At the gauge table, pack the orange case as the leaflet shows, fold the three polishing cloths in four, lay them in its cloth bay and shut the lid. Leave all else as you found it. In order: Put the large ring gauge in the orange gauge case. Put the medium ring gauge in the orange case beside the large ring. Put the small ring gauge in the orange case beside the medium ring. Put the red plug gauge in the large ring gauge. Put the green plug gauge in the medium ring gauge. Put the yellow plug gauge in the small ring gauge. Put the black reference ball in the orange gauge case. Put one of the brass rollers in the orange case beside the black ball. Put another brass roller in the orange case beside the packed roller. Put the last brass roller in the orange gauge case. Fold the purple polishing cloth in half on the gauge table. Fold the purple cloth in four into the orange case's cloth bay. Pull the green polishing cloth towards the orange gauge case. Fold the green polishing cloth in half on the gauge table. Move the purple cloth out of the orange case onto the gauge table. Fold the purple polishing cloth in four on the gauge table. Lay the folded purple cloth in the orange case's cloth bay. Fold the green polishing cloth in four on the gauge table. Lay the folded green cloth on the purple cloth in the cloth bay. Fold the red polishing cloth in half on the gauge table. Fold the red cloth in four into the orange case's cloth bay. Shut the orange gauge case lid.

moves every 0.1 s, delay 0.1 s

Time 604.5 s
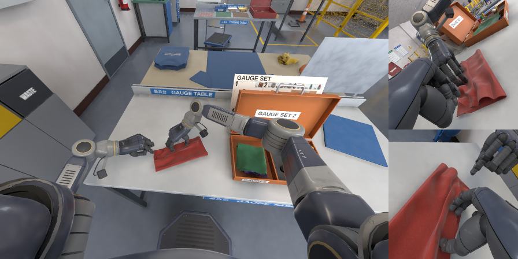C552 R479646340500600499408499461053t515512624i524580625m506580625r490540566l479540559e564582310 L450636326546587519420549466000t521456581i518452625m506456574r490460566l478461560e397611235 E505552

Rt500502500
hold
L501499499t500500504i499495502m500500502
Rm501500500 Lt499504522i499478504m499498515
Lt496524540i501464504m499485536
Lt495548539i503454501m500453547
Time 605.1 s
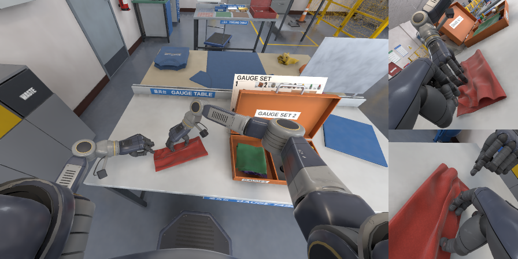C552 R479646340500600499408499461052t515513624i524580625m506581626r490540566l479540559e564583310 L450636326546587519420549466000t521456587i517448626m506457578r490460566l478461560e397611235 E505552

Lt496552522i505459497m501441535l501500500
Lt498535504i503474496m501457515
Lt499516497i504486496m501476501
hold
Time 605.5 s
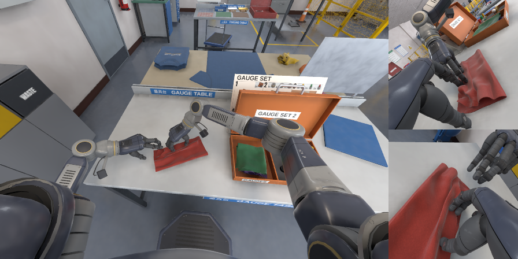C552 R479646340500600499408500462052t515514624i524580625m507581625r490540566l479540559e564582309 L450636326546587519420549466090t516507625i521401626m506403626r490460566l479461560e397611234 E505552

hold
L504498494500500502500t500497501i501503501m500503500e495494497
L508496488499500504500t500489501i500514501m500513500e484482494
Rm500499501 L511494483499500507500t500484501i500516501e474469494
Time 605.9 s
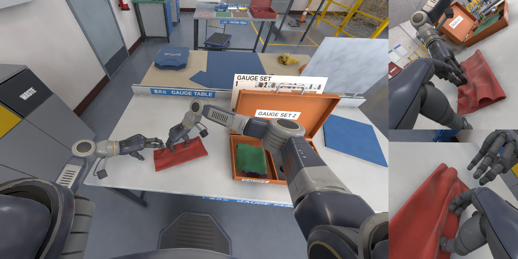C552 R479646340500600499408500462052t515514624i524580625m507581625r490540566l479540559e564582309 L451636324544588519419548466096t515511624i524397625m506397625r490460566l479461560e394608233 E505552

L514494481498501508500i500512500m500512500e473466496
L516495482498501508500t500490500i500511500m500512500e477468502
L517496485498501508500t500494500i500505500m500512500e479470508
Rt500500499 L518497488498501508500t500492500i500505500m500505500e483475515
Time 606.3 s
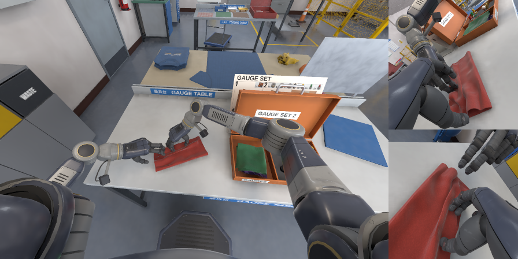C552 R479646340500600500408499461051t515514624i524580625m507580626r490540566l479540559e564582310 L456634318535592516414538465069t515496624i523412625m506411625r490460566l479461560e385596232 E505552

Rm499500500 L519498492498501509500t500495500i500504500m500504500
L520499496498500509500t500496500
Rt500499501 L522500499498500508500i500501500
L523501502498501508500t501490499i500505499m500506499r500500498l500499498
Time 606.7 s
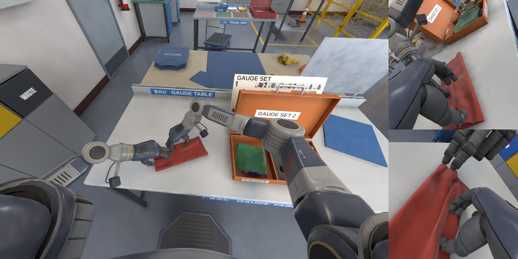C552 R479646340499600499408499461051t515514624i524580625m506580625r490540566l479540559e564583310 L463633314522597513410525465055t515489624i523419626m506418625r490460566l479461560e379587242 E505552

L524503505498501508500t500498500i500502500m500501500r500500499l500500499e503505543
L524504507499500508500t500490499i500506499m500505499r500500498l500500498e509510543
Rm501500500 L523504507499500508500t500504500i500498500m500497500r500500501l500500501e512509543
L522505507499500507500
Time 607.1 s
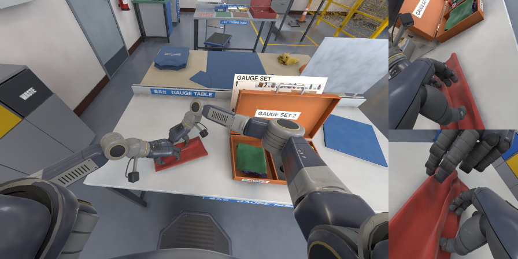C552 R479646339500600499408500461052t515514625i524580625m506580625r490540566l479540559e564582310 L473635316510599510407512466046t515483624i523422625m506422625r490460565l479461559e379587260 E505552

L521507507499500506500m500497501
L519509507499500505500
Rt500499499 L517512507499500504500
L512513506500500503500
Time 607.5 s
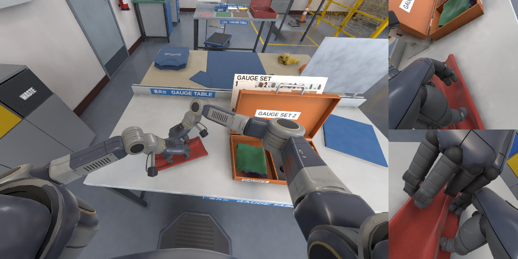C552 R479646339500600499408500462051t515514625i524580625m507580625r490540566l479540559e564582309 L481638319500600507406503466051t515486624i523420625m506420625r490460566l478461560e386591276 E505552

L506513503
L502511500500500500500
L500508499
Rm500500501
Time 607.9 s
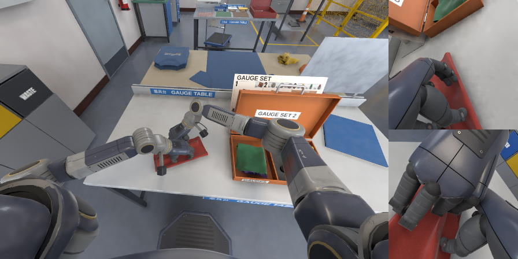C552 R479646339500600499408500461052t515513624i524580625m507580625r490540566l479540559e564582309 L484644321497600507406500466052t515487624i523420625m506420625r490460566l478461560e389594280 E505552

Rt499500501 L501501500
hold
R501503499 Li501499501
hold
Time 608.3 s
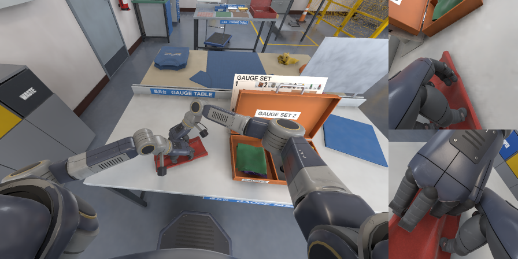C552 R479646339500600499408499462052t515513625i524580625m506580625r490540566l479540559e564582309 L485645321498600507406500466052t515487624i523420625m506420625r490460566l478461560e390594280 E505552

R501502499
Rm499500501
hold
L500501499i500501500
R502503499 L500503499
Rm500501501 L500505499
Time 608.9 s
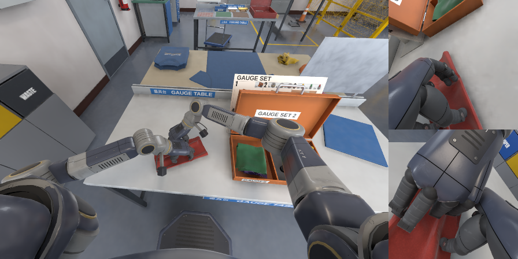C552 R479646339500600499408499461052t515513625i524580625m506580626r490540566l479540559e564582309 L484645321498600507406500466052t515487624i524419626m506420625r490460566l478461560e389594280 E505552

Rm500501500 L501505499
L501504499i500500499
R501504499 L500504499
Rt500500499m501501500
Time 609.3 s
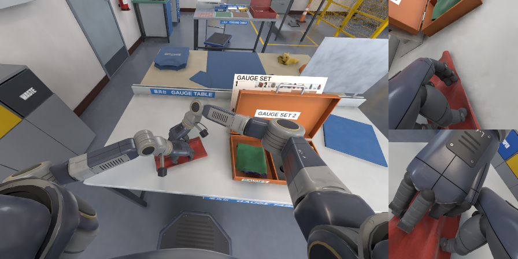C552 R479646340500600499408499461052t515513625i524580625m506580625r490540566l479540559e564583310 L485646322498600507406501466052t515487624i524420625m506420625r490460566l478461560e390595279 E505552

hold
hold
R501503500 L500504500t499500501i500500501
R501503501m500501501
R500503501
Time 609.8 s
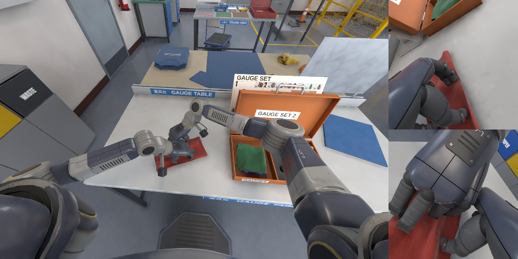C552 R479646340500600499408499461052t515513624i524580625m507580625r490540566l479540559e563583310 L485646322498600507406501466052t515487625i524421625m506420625r490460566l478461560e390595279 E505552

R500504501 L499504499t499499500
R500504501t499500501 Li500498501
R500503501t498500501 L499503500
Lt500499500
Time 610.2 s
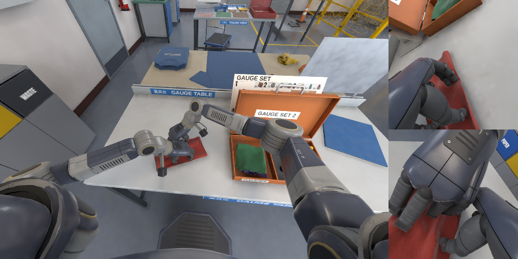C552 R479646341500600499408499462052t516513624i524580625m507580625r490540566l479540559e563583310 L485646322498600507406501466052t515487625i523420626m506420625r490460566l478461560e390595279 E505552

Rm499501501 Li500499500
R501504500
Rt497500500
Rt498505500i499495501m500496501 Lt500495500i500505500m500505500
L500504499
Rm500495500 Lm500505500
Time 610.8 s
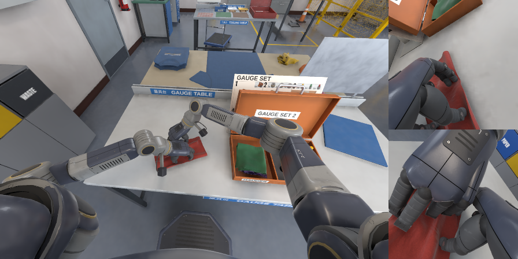C552 R479646341500600499408500462049t516514625i524578625m506579625r490540566l479540559e563583310 L485646322499600507406501466048t514485625i523421626m506422625r490460566l478461560e390595279 E505552

R501503500t499505500i500495500m500495500 Lt501495500i500505500m500505500
Ri500494500m500495500 L499504499t501495500i501506500m500505500
R501504500t499505500i500494500m500495500 Lt501495500m500505500
Rt499505500i500494500m500495500 Lt501495500i501506500m500505500
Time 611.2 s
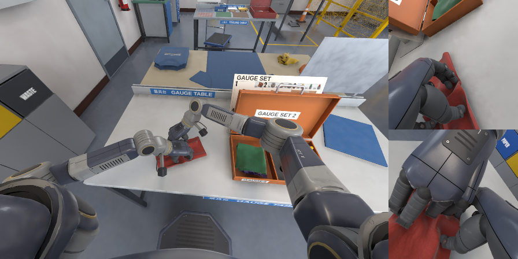C552 R479646341500600499408500462040t516518625i524572626m506573625r490540566l479540559e562582310 L485646322499600507406501466039t515480625i523424626m506428625r490460566l478461560e390595279 E505552

Rt499506499i500493499m500495500 Lt500495500i500506500m500505500
Rt499506499i500493499m500495500 Lt500495500i500506500m500505500
R501503499t498506499i500494499m500495500 Lt500494500i500506500m500505500
Ri500496500m500496500 Lt501494500i500506500m500505500
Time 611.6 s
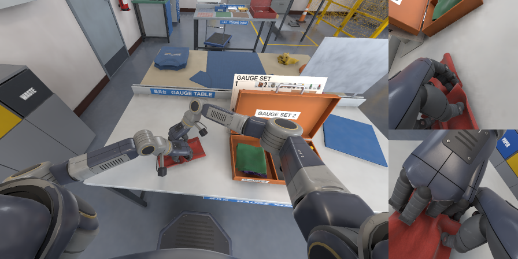C552 R479646341500600499408500462028t516523624i524564625m506567625r490540566l479540559e562582310 L485646322499600507406501466028t514475625i524429626m506434625r490460566l478461560e390595279 E505552

R500503499t499504500i500496500m500496500 Lt501494500i500506500m500505500
R500504499m500496500 Lt500494500i500507500m500505500
Rt499504500i500496500 L499504498t500494500i500507500m500505500
Rt499504500i500496500m500496500 Lt500494500i500506500m500505500
